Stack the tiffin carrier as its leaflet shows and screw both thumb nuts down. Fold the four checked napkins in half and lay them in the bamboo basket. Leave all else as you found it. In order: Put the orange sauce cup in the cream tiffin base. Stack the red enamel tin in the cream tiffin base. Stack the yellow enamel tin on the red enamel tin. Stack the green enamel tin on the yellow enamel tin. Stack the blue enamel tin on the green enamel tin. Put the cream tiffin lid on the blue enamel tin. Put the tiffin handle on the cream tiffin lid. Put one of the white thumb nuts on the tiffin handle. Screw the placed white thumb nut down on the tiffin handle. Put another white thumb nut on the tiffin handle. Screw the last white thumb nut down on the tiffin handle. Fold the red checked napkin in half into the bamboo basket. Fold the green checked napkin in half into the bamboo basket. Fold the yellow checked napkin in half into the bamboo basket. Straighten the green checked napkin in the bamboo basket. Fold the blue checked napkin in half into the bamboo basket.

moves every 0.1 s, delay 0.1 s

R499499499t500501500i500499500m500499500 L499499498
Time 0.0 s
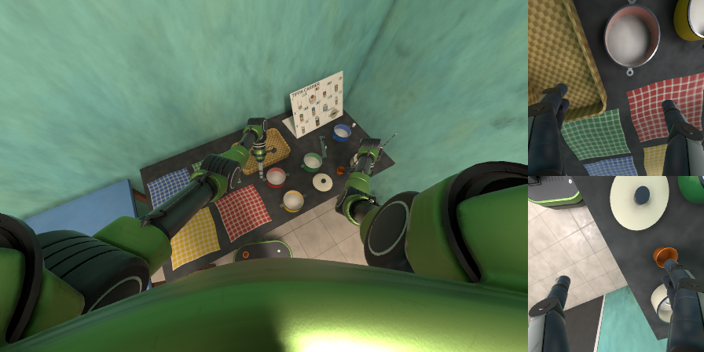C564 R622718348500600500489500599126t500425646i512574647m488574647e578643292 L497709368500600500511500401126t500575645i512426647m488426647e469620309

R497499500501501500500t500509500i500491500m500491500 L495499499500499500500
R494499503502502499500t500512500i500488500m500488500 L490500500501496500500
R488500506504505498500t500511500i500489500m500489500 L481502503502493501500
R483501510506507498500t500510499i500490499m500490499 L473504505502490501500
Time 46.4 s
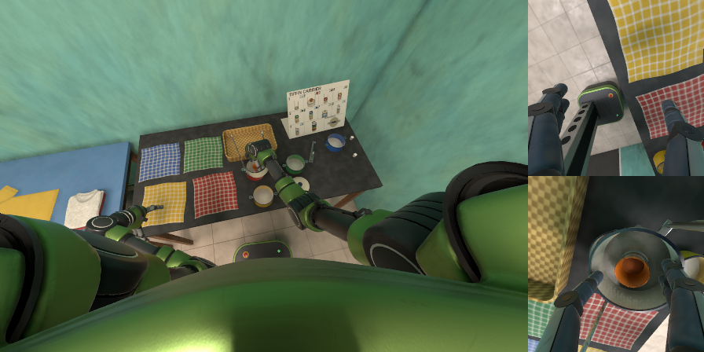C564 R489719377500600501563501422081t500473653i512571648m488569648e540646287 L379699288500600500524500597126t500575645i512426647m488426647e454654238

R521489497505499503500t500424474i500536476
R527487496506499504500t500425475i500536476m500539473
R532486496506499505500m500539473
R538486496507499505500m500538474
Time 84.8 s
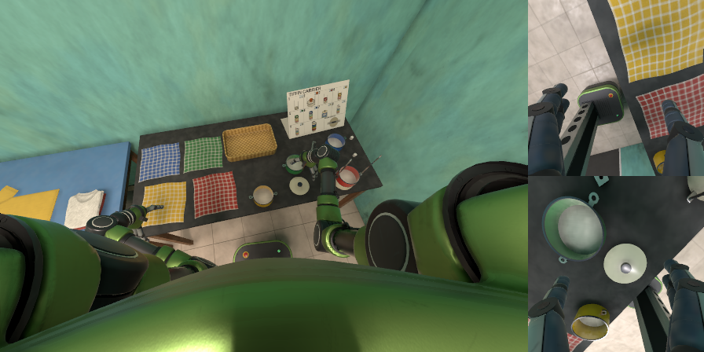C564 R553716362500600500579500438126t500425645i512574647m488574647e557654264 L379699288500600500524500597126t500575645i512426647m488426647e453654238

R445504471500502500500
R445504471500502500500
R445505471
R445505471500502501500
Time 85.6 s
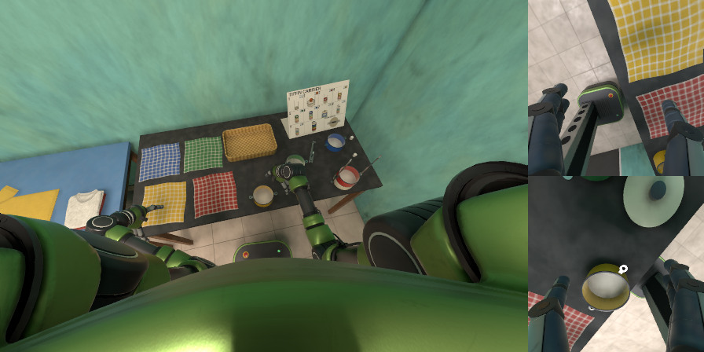C564 R516720343501600500576499435126t500425645i512574647m488574647e558654251 L379699288500600500524500597126t500575645i512426647m488426647e454654238

R458510477
R469516483
R481522489
R491525494
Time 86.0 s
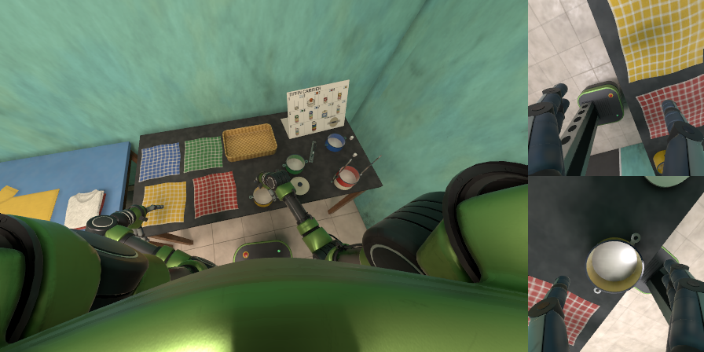C564 R503723336501600500575500434126t500425645i512574647m488574647e558654251 L379699288500600500524500597126t500575645i512426647m488426647e454654238

R497523497
R500519498
hold
R501505499
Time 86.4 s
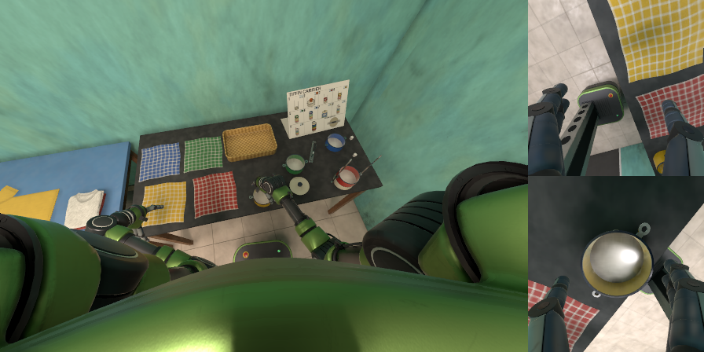C564 R501731335500600500575500434126t500425645i512574647m488574647e558654252 L379699288500600500524500597126t500575645i512426647m488426647e454654238

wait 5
R501500499
hold
R501500500
hold
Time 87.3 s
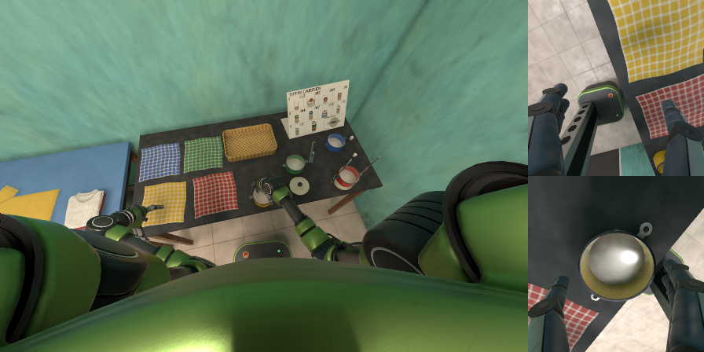C564 R501732336500600500575500434126t500425645i512574647m488574647e558654252 L379699288500600500524500597126t500575645i512426647m488426647e454654238

hold
R501500499
R502502499
R502504499
R502506499
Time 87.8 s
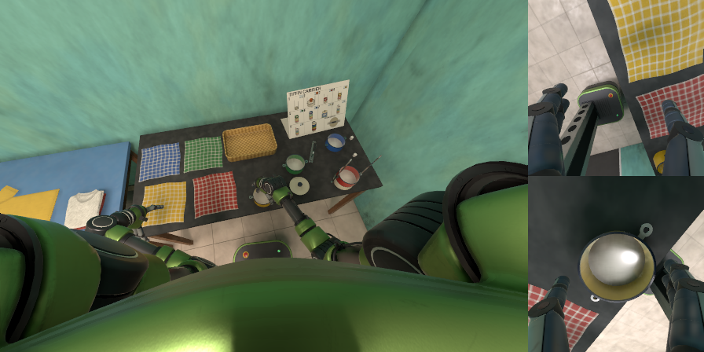C564 R502732336500600500575500434126t500425645i512574647m488574647e558654252 L379699288500600500524500597126t500575645i512426647m488426647e454654238

R501507499
R501507499
R500507499
R500507499
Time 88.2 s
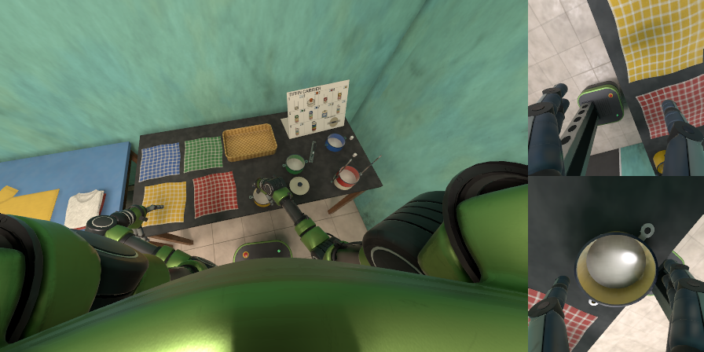C564 R502735336500600500575500434126t500425645i512574647m488574647e557654252 L379699288500600500524500597126t500575645i512426647m488426647e454654238

R500507499
R501506499
R501505499
R501505499
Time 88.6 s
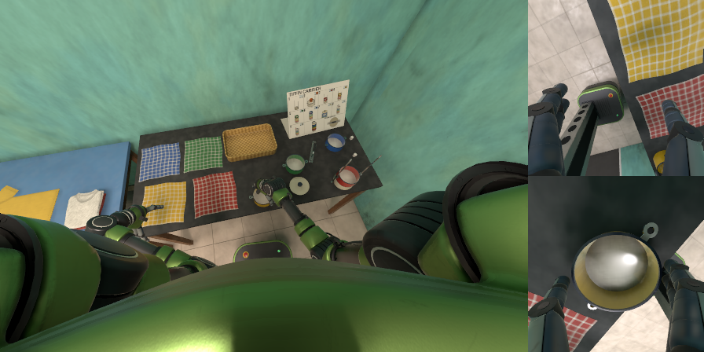C564 R502737336500600500575500434126t500425645i512574647m488574647e557654253 L379699288500600500524500597126t500575645i512426647m488426647e454654238

R501505499
hold
hold
hold
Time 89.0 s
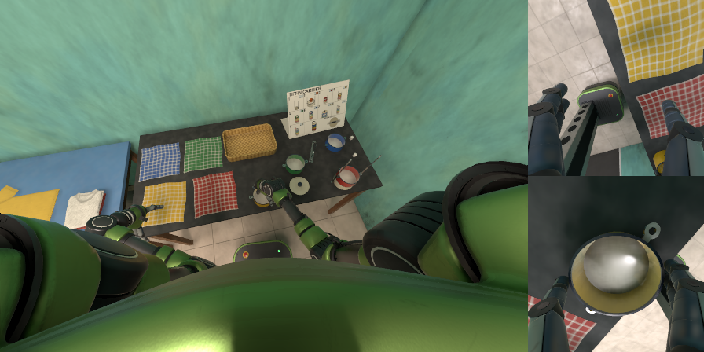C564 R502739336500600500575500434126t500426645i512572647m488572647e557654254 L379699288500600500524500597126t500575645i512426647m488426647e454654238

Rt500501500
Rt500505500i500495500m500495500
Rt500505500
Rt500505500i500496500
Rt500505500i500496499m500496499
Rt500505500i500496500
Rt500501500i500496500m500496500
Rt500501500i500499500m500499500
Rt500510503i500493502m500492502
Rt500520504i500486503m500485503
Rt500527503i500480503m500480503
hold
Rt500524502i500480503m500480503
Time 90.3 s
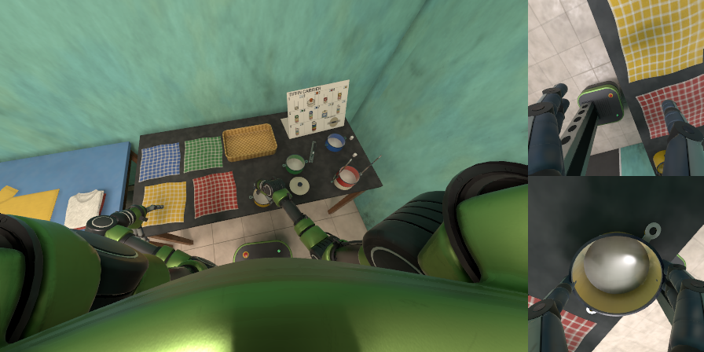C564 R502738336500600500575500434112t500436646i512565647m488565647e557654254 L379699288500600500524500597126t500575645i512426647m488426647e454654238

Rm500479503
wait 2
R501495499
R501490499
R500483499
R501477499
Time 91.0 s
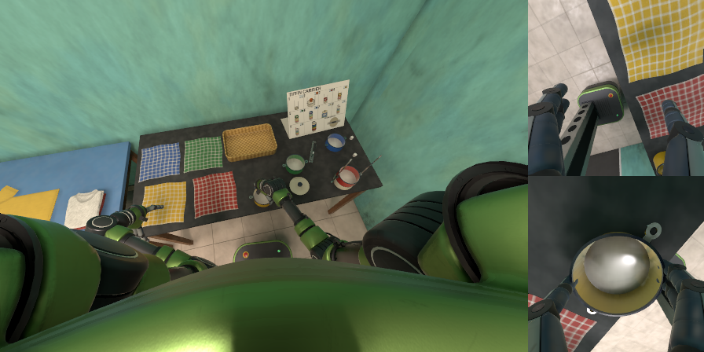C564 R502736335500600500575500434112t500437646i512565647m488565647e557654253 L379699288500600500524500597126t500575645i512426647m488426647e454654238

R501469500
R503464500
R508460501
R515458502
